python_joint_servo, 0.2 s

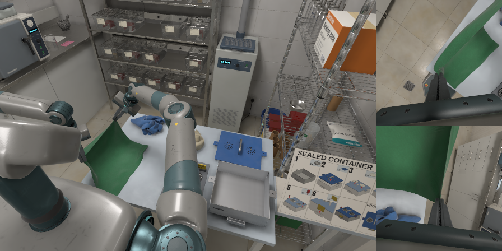R joints 91 -12 -105 48 -53 48 -134, 684 312 163, -1 62 -79, -1 79 62, 2. L joints 116 64 -123 141 90 -76 -60, 397 310 163, 0 0 -100, 72 -69 0, 3. Torso joints 764. Base. Camera -52 -285 912, 71 19 -68, 27 -96 2
right.servo_j([1.585, -0.215, -1.837, 0.831, -0.923, 0.843, -2.344])
right.gripper.move(0.002)
left.servo_j([2.032, 1.110, -2.147, 2.458, 1.574, -1.320, -1.047])
left.gripper.move(0.003)
torso.move(0.764)
base.move(0.000, 0.000, 0.000)

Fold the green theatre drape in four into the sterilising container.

right.servo_j([1.583, -0.193, -1.839, 0.861, -0.926, 0.830, -2.342])
right.gripper.move(0.003)
left.servo_j([2.019, 1.092, -2.146, 2.463, 1.563, -1.309, -1.023])
